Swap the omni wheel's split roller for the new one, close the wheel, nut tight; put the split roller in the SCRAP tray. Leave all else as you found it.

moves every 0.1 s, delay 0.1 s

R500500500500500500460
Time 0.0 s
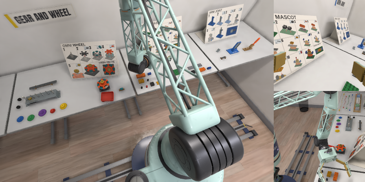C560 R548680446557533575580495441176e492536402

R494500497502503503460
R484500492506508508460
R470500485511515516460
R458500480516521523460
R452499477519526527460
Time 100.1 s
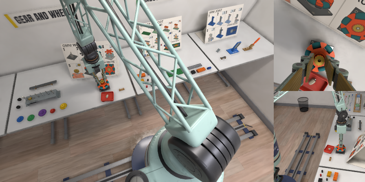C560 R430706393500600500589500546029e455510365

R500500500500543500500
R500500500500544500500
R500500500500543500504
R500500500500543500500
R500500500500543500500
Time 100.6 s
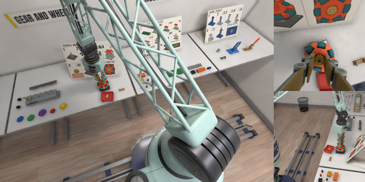C560 R430706393500600500595500470028e455510365

R500500500500543500500
R500500500500542500500
R500500500500542500500
R500500500500542500500
R500500500500543500500
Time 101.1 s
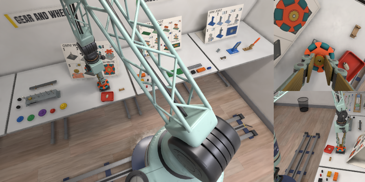C560 R430707393500600500554500416028e455510365

R500500500500543500500
R500500500500543500500
R500500500500543500500
R500500500500543500500
R500500500500543500500
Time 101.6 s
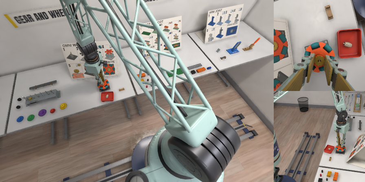C560 R430707393500600500480500402028e455510365

R500500500500542501500
R500500500500542500500
R500500501500543500500
R500500501499543500500
R500500500500543501500
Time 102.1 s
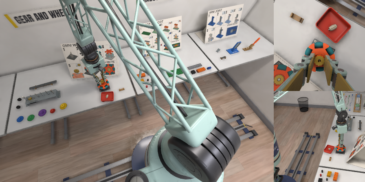C560 R430707393500600500417500444029e455510365

R500500500500543501500
R500500500500543500500
R500500501499543500500
R500500500500543500500
R500500500501543500500
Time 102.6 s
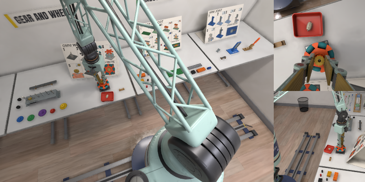C560 R430707393500600499402500518029e455510365

R500500500501542500500
R500500500499542501500
R500500500499543501500
R500500501501543499500
R500500501501542499500
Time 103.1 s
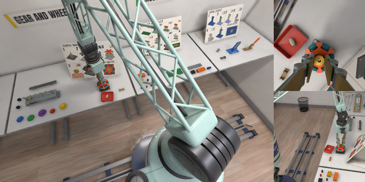C560 R430707393500600500448500586029e454510365

R499500500499543501500
R499500500499544502500
R500500501500544499500
R500500501501543499500
R500500500500543501500
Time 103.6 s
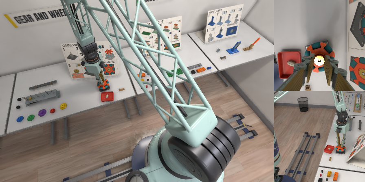C560 R430707393501600500514500599029e455510365

R499500500501535502500
R500500501500520499500
R500500501
hold
hold
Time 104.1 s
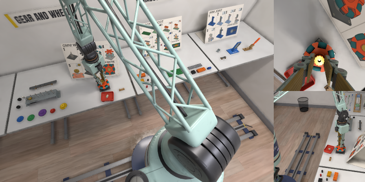C560 R430707393501600499558500581029e454511365

R500500500499500499500
hold
hold
hold
hold
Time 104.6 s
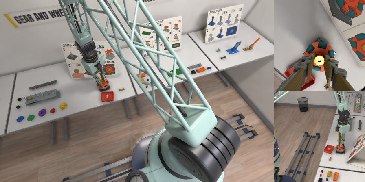C560 R429707393501600499558500581029e454510365

hold
R500500500500500500500
hold
hold
hold
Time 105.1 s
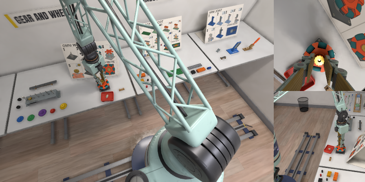C560 R429707393499600501558500581029e454510365

R500500500499500499500
hold
hold
hold
R500500500499499498511
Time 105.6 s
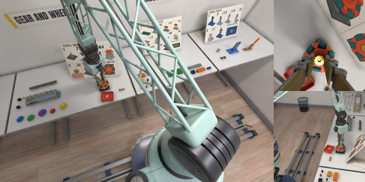C560 R430707393499600501558500581029e455510365

R500500500501496502500
R500500500501482503500
R500501500501467502500
R500500500501458501500
R500500500501457500500
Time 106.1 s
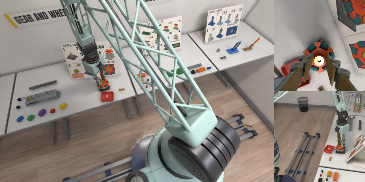C560 R430707393500600500537500593040e455510365

R500500501500457500500
R499500500500458500500
R500500500500458500500
R500500500500458500500
R500500500500458500500
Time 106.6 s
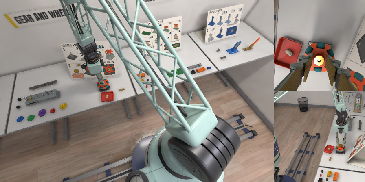C560 R430707393500600500455500589040e455510365

R500500500500457500500
R500500500500457500500
R500500500500458500500
R500500500500458500500
R500500500500457500500
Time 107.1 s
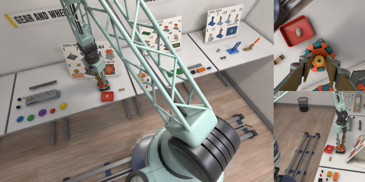C560 R430707393500600500408500540040e455510365

R500500500500457500500
R500500500500458500500
R500500500500458500500
R500500500500458500500
R500500500500458500500
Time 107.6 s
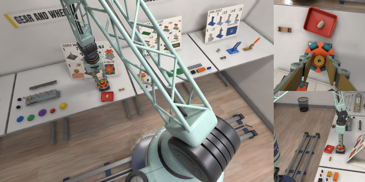C560 R430707393500600500406500465040e455510365

R500500500500458500500
R500500500500458500500
R500500500500458500500
R500500500500458500500
R500500500501457500500
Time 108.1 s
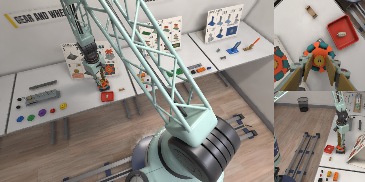C560 R430707393500600500463500407040e455510365

R500500500500457500500
R500500500500458500500
R500500501500458500500
R500500500500458500500
R500499500500458500500
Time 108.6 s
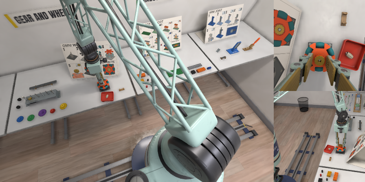C560 R430707393500600500539500408040e455510365

R500500500500457500500
R500500500500458500500
R500500500500458500500
R500500500500458500500
R500500500500457500500
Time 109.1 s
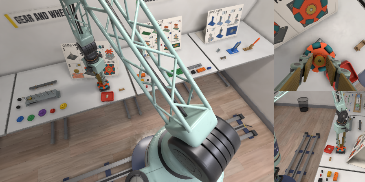C560 R430707393500600500588500453040e455510365

R500500500500457500500
R500500500500458501500
R500500500500458501500
R500500500500463500482
R500500500500477500500
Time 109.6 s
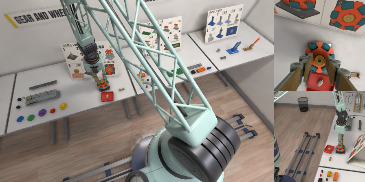C560 R430707393500600500596500528040e455510365

R500500500500496500500
R500500500500519500500
R500500500500535500500
R500500500500543500500
R500500500500544500500
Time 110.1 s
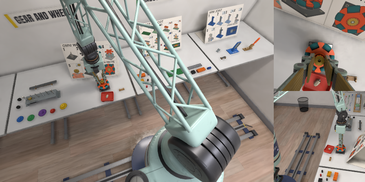C560 R430707393500600500597500524029e455510365

R500500500500543500504
R500500500500543500500
R500500500500543500500
R499500500500543500500
R499500500500542500500
